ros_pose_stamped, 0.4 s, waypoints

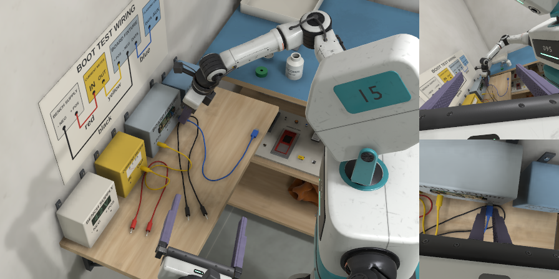R 530 -438 47, 36 -12 -93, -32 -95 0, 16. L 378 145 402, -5 -100 -7, -95 7 -32, 128. Camera 279 835 1427, 9 -65 -75, -99 -12 -1
right_pose: {position: {x: 0.5301, y: -0.4380, z: 0.0468}, orientation: {x: 0.969, y: -0.158, z: 0.188, w: 0.030}}
right_gripper: {position: 0.0156}
left_pose: {position: {x: 0.3784, y: 0.1451, z: 0.4022}, orientation: {x: 0.411, y: -0.605, z: 0.543, w: 0.414}}
left_gripper: {position: 0.1280}

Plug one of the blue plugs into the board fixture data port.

right_pose: {position: {x: 0.5404, y: -0.4409, z: 0.0468}, orientation: {x: 0.967, y: -0.165, z: 0.189, w: 0.031}}
right_gripper: {position: 0.0002}
left_pose: {position: {x: 0.3789, y: 0.1443, z: 0.4021}, orientation: {x: 0.411, y: -0.605, z: 0.542, w: 0.414}}
